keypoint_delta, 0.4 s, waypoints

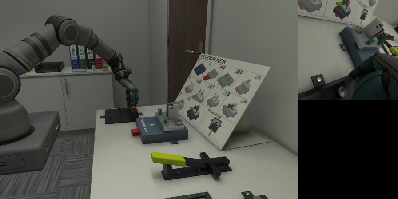R -82 325 962, 0 100 0, 66 0 -75, 20, tips 13 16 105, 13 62 105, 5 36 62. Base. Camera 385, 0 31 95, 100 1 0

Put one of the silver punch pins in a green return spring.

R500500500505501494494501508t500507499i500496500m500500500 B500500500
